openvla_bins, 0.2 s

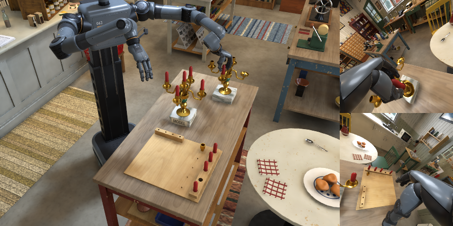R -128 -203 1486, 0 77 63, 50 55 -67, 96, tips 17 -13 122, 29 106 123, 6 107 125, -18 107 121. L 315 -262 1779, -1 76 65, -85 34 -41, 30, tips 17 -24 123, 26 -71 124, 6 -71 124, -13 -40 66. Base. Camera 1205, 0 -78 -63

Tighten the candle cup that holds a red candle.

128 128 128 128 128 128 255 128 128 128 128 128 128 128 128 128 128 128 128 128 141 139 128 128 128 92 128 130 128 128 128 128 128 127 128 128 128 128 128 128 128
